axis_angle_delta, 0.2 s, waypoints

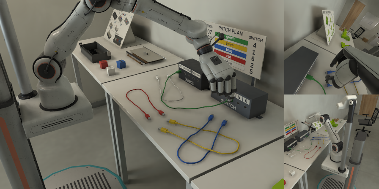R 685 -383 117, 15 -1 -99, -7 -100 0, 22, tips 21 36 177, 21 97 178, 9 62 105, -14 57 94, -31 56 84. Base. Camera -31 -1128 663, 36 81 -47, 89 -44 -7

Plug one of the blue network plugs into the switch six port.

position: -3.6 -2.8 0.2; rotation: 0.03 0.05 1.00 9.0; gripper: 2.3; thumb: 0.0 0.0 0.0; index: 0.0 0.1 0.0; middle: 0.0 0.0 0.0; ring: 0.0 0.0 0.0; little: 0.0 0.0 0.0
base: 0.0 0.0 0.0
